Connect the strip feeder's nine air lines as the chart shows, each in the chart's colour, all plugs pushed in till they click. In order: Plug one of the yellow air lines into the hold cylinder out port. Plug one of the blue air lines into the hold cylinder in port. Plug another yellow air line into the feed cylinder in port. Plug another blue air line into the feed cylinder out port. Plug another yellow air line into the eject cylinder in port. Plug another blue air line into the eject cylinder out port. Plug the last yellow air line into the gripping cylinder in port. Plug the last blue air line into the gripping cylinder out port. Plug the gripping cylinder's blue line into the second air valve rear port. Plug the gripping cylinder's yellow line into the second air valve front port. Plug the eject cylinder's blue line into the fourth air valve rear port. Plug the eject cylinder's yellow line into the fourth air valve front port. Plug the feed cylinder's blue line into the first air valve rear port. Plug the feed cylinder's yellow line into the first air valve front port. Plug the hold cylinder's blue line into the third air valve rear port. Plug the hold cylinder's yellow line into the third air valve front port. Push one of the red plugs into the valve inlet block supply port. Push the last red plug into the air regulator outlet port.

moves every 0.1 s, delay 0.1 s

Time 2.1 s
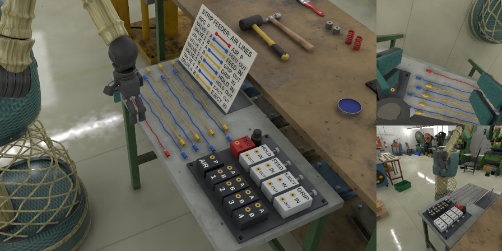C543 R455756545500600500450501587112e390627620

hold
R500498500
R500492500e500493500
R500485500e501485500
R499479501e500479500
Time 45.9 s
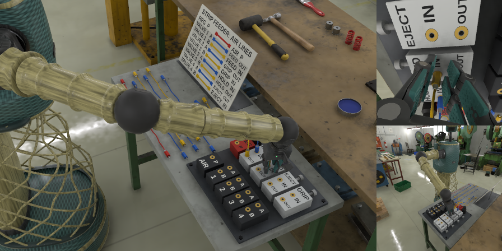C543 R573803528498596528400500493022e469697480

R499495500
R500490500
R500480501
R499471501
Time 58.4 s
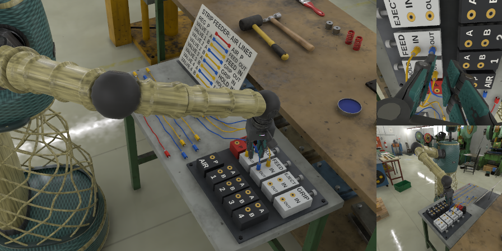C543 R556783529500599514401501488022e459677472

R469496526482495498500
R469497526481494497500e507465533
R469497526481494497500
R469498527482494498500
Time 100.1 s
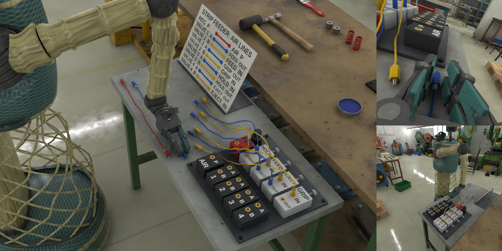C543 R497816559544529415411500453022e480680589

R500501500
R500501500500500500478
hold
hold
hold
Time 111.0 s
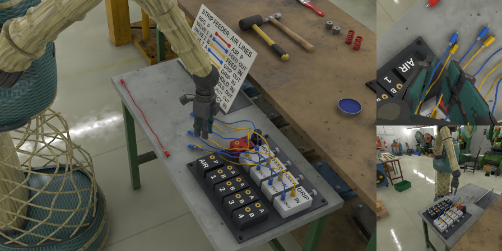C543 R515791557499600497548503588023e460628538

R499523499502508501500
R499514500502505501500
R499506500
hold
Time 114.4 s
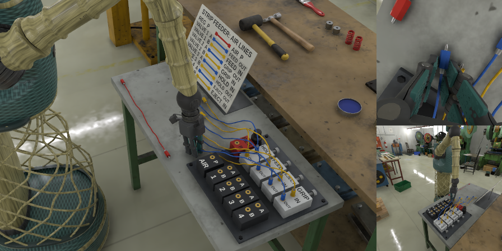C543 R508816560509599492566500576012e470643566

hold
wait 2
R500495500
R500489500
R500480500
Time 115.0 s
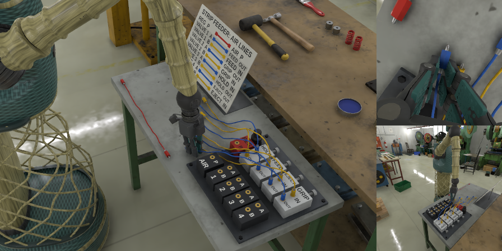C543 R508816560509599492566500576012e470642566

R500472499500499500500
R502467496500497499500
R505466492501494497500
R509469485502490495500
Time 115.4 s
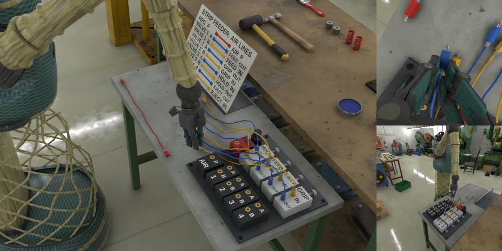C543 R509805559510599493564499577012e464633562

R513473479503487494500
R515477475503485493500
R516479474503484492500
R516478474503483491500
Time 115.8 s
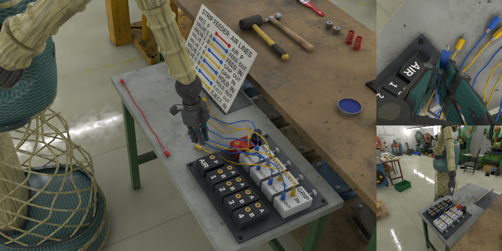C543 R514793551519598499548491587012e457624546

R515478474503483491500
R514481474503483490500
R514485475503484489500
R513490477502485488500
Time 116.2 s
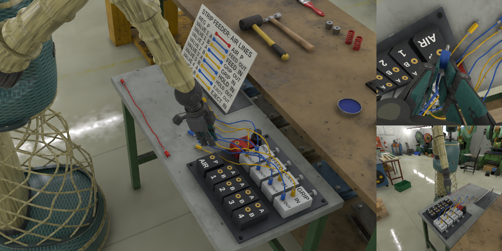C543 R520784540532594510523482596012e450621521

R512495479501487487500e493505471
R511500480501488485500e500505487
R510503480501489484500
R509504479501489484500
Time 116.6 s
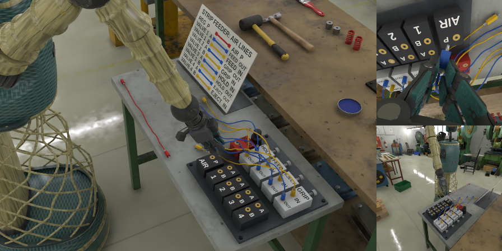C543 R526781530546586520498478598012e446624506

R509505479501489484500
R510505480501489484500
R511505481501489483500
R510505481500489483500
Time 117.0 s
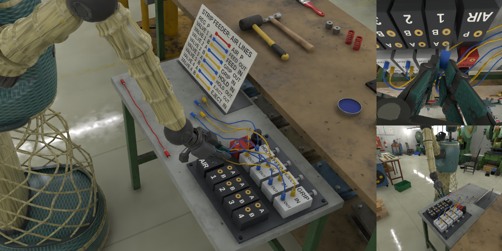C543 R530783521561573530477480595012e448629499

R509506482501490483500
R510508487501492483500
R510510494502494482500
R512512501503497482500
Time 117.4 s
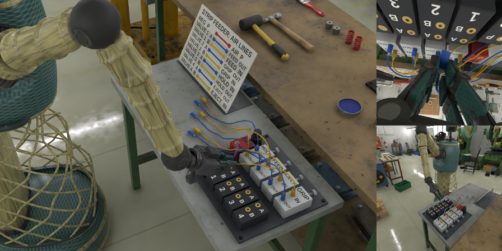C543 R534786513572556541459488590012e450641488

R512514505503500481500
R511513507503501482500
R508511506503502485500
R506508504502501489500
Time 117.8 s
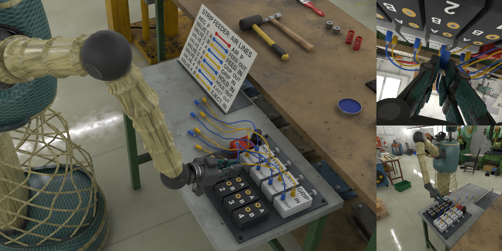C543 R539792514584533544455497589012e456657480

R504505504501500493500
hold
hold
hold
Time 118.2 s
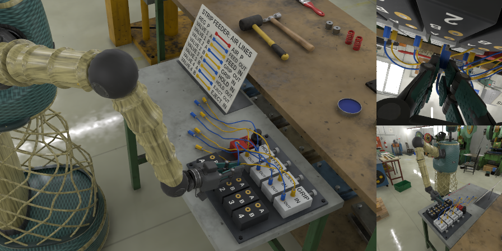C543 R541794515587523543455500590012e458665477

hold
hold
hold
R500499502
hold
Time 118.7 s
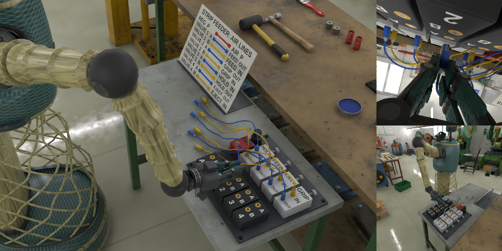C543 R541794515587523543455500590012e458665477

hold
hold
R503501501
R506503502
R506504503
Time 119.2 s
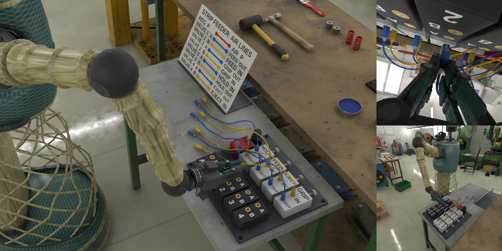C543 R542795516587523544455500589012e458666478

R504505503500501500500
R501506502
R500505501
R500505500
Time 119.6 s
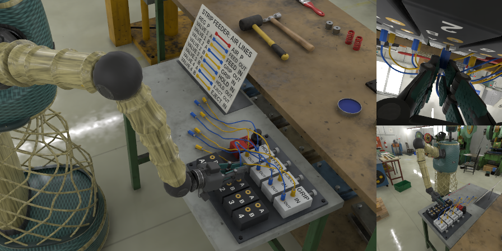C543 R544797516587523543456500590012e460668479

R498506500
R499506500
R499508500
R499508500
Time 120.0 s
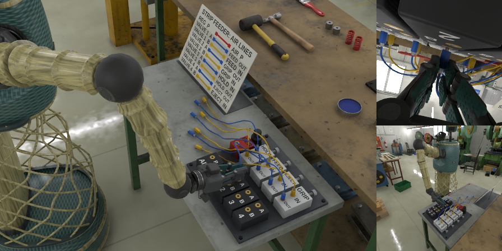C543 R544798516588522543456500590012e461670479

R499509500
hold
hold
R499502500
R499500500500500501511
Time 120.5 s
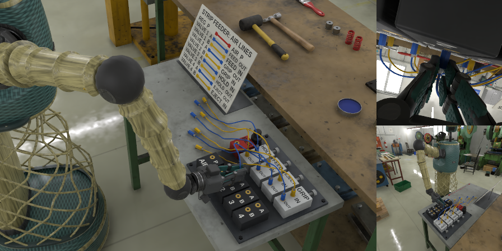C543 R544799516588522543456500590012e462671479

R499499500
hold
hold
R499499500
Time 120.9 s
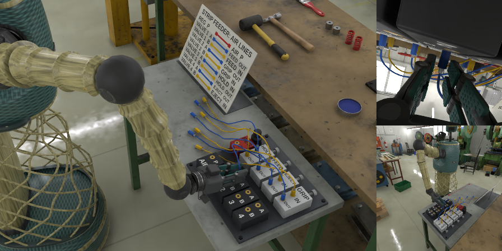C543 R544799516588522543456500590023e461671479

R496499499
R491497496
R484495493
R478492491
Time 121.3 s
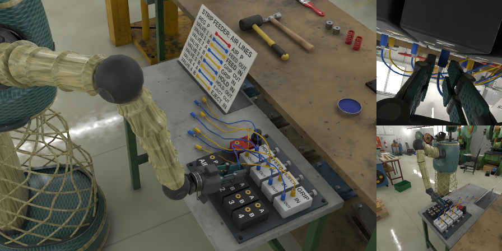C543 R542799515588523543456500590023e460670478

R476488489500500503500
R478484492500501506500
R484479497499501510500
R490476502499502514500
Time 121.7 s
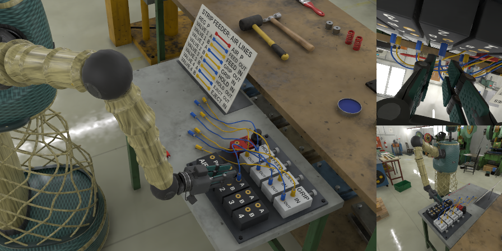C543 R532794511587526542457498590023e454662474

R494473505500503517500
R495472505500504519500
R497472505499504519500
R498472506499503519500
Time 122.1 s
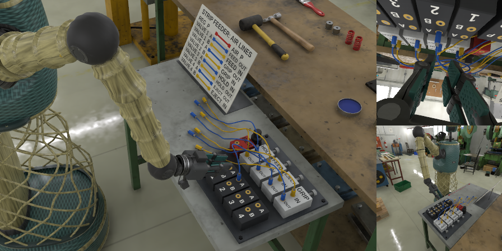C543 R529784513580546539462488592023e447641483

R497473508500504520500
R496474510500505519500
R495479514499506518500
R494485519498507517500
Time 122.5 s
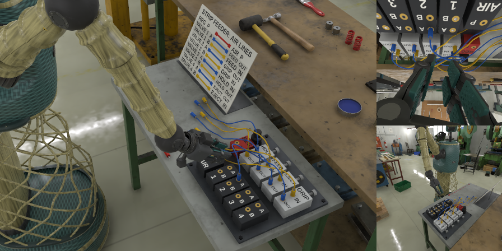C543 R527772516566566535472478593023e437625489

R492491526497509517500
R490495531496510516500
R489498534496511515500
R489499535496511515500
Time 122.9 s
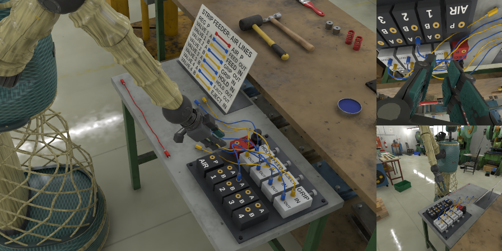C543 R524768526551582525490476597023e433618496

R488499534497511516500e505498512
R488500533497511515500e507502509
R490506531497511514500e514505514
R494512531497512514500e522509520
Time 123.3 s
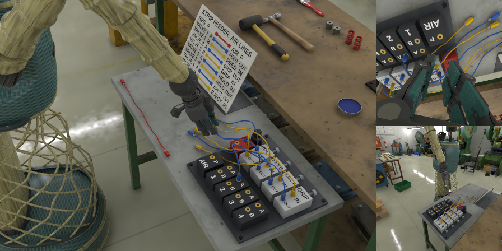C543 R519768541535593514511481598023e436615505

R500522530498513514500e530516525
R503532527498513513500e536523528
R506541524498514512500
R507544521499514511500
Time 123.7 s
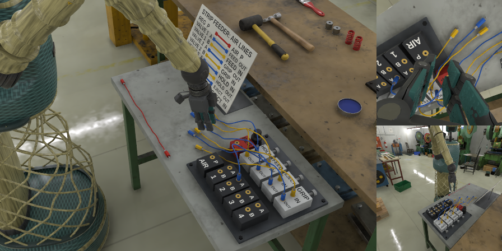C543 R518777553516599505533490594023e448622517

R506546516499513509500
R504544510500512507500e531535516
R502539506500510505500e525532509
R500532502500508503500
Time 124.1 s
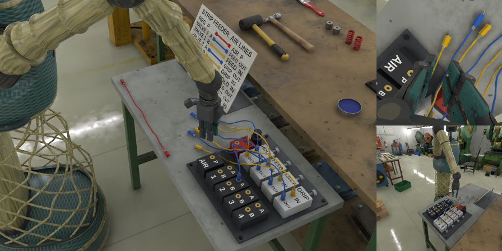C543 R521797560502600501552498585023e465637527

R499523500500506502500
R499513500500504501500
R500505500
hold
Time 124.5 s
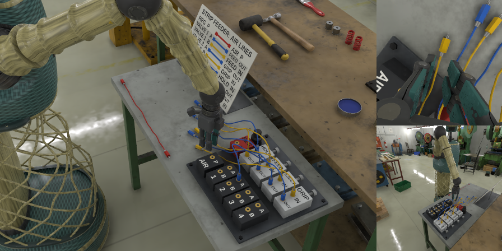C543 R521808561498600501560500580023e471645530

hold
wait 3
R500500499
hold
hold
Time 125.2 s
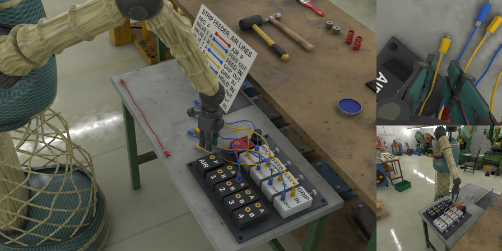C543 R521808560498600501560500580023e471645530

hold
R497503502
R494507504500501500500
R491512506500502500500
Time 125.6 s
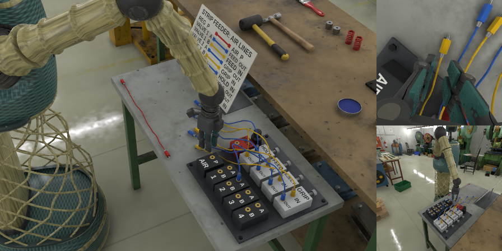C543 R520809561498600501560500580023e471646530

R491515507500502500500
R494515505
R497513502500501500500
R499509501
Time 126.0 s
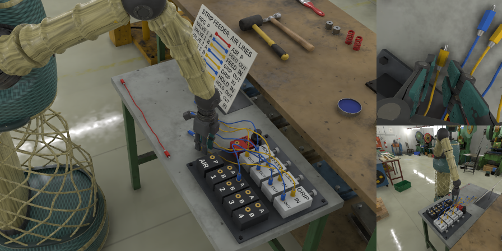C543 R517815563498600501562500578023e473648535

R499505500
R499502500
hold
R500500500500500500477
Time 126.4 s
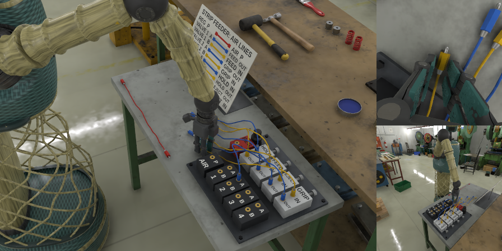C543 R517817563498600501563500578023e474650536

hold
hold
hold
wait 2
R500495500
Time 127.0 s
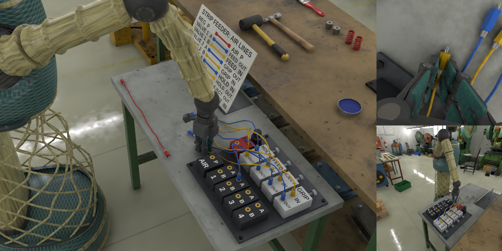C543 R517818563498600501563500578013e475650536

R500489500
R500480500
R499472500e487481488
R500467497501498499500
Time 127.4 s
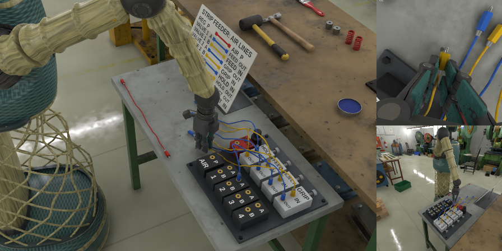C543 R517811563499600501563500578013e472647535

R501466493501496497500
R503468487502493494500
R503473482502490492500
R504477477503488490500
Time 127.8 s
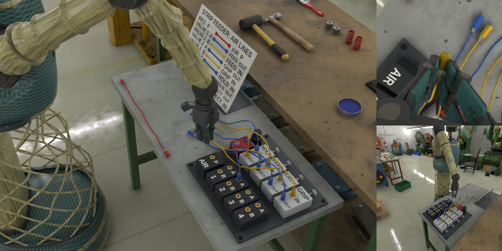C543 R518797559505600504556494583013e464636528

R505479474503487489500
R504480472504486488500
R504480472504486488500
R504481472503486488500
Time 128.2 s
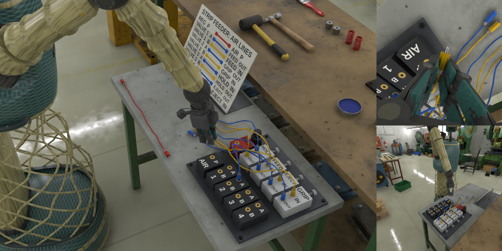C543 R520788547521597511536482591013e455629515

R504482472503486488500
R505485474503487487500
R504489474502487487500
R503495475501488486500
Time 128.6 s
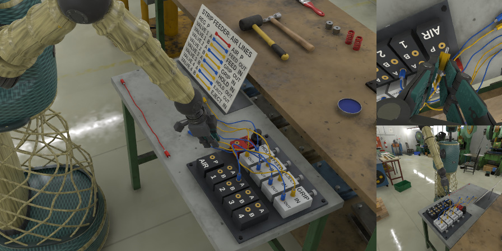C543 R521781535535591521512473595013e444627496

R504500476500489485500e498494506
R503503476500489484500e508493521
R502504477499489484500e511497520
R502504476499490484500e510504509
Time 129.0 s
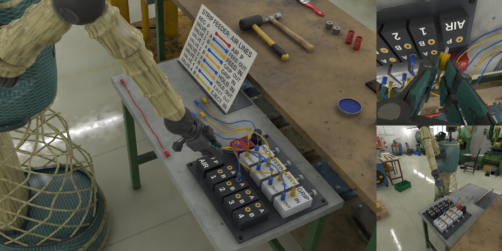C543 R523781525550581529489472595013e441626494

R503505475499490485500e507511495
R504506476500489485500e504516483
R504506478500489484500e502520475
R503507480500491484500e501523472
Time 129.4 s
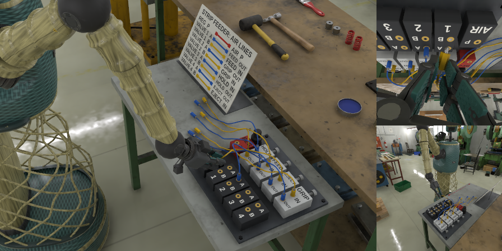C543 R524784514562569537468479592013e444630492

R504507483500492483500
R506509490501495483500
R509511497502498482500
R511512503502500481500
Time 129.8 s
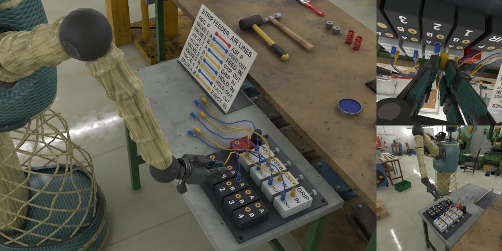C543 R526787508574551544455488588013e445641481

R511513507503502481500
R509512507503502483500
R508510506502502486500
R506507505501501490500
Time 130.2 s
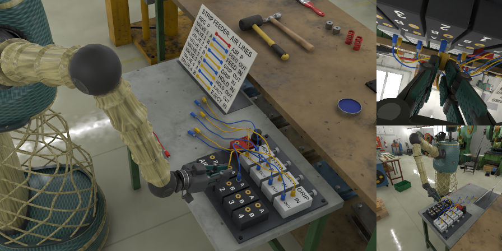C543 R531793510585529544455498589013e449658471

R503504504501501494500
R501501503
hold
hold
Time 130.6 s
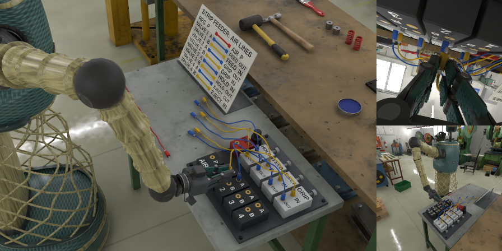C543 R532794511588522543456500590013e451666469

hold
hold
hold
R500500502
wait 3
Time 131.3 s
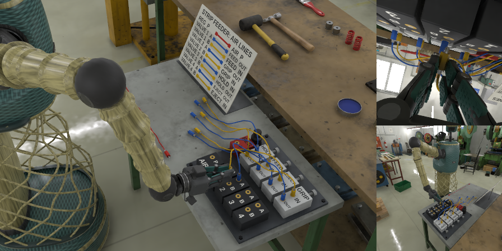C543 R532795511588522543456500590013e452666469

R502501502502500496500
R505504503504500493500
R504507502504500492500
R502507501503500494500
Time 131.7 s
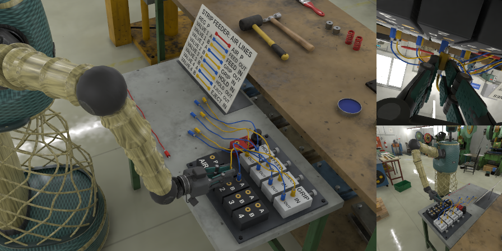C543 R534796512589515544456500590013e452671467

R500505500
R499504501
R499505501
R500505501
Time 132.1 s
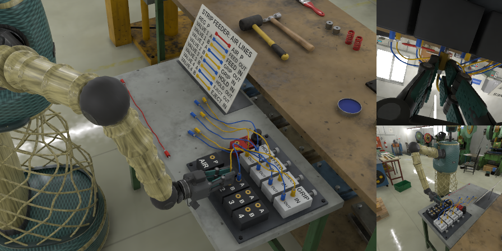C543 R534798512589510544456500590013e453677466

R499506501
R499507501500500500500
R500508501
R500509501
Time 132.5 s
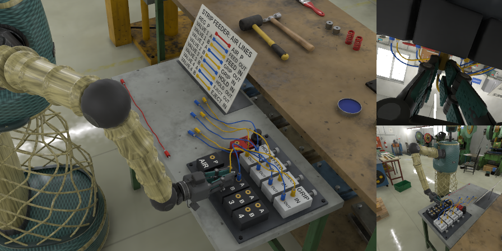C543 R534800512590509543456501590013e454679466

hold
hold
R500502501
R500500501500499502510
R500499501500499501509
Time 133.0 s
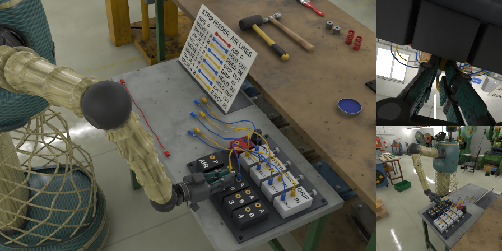C543 R534801512590509543456500590013e454680466

hold
hold
R498499499
R495498497
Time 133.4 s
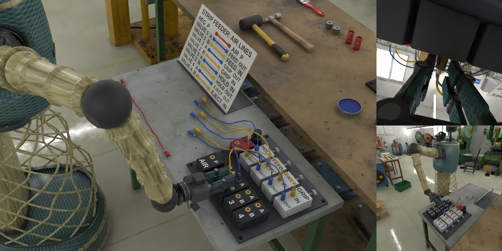C543 R534800512589510544456500590023e454679466

R492497496500501501500
R489492496500501503500
R487488497500500506500e487478495
R489481500500500510500
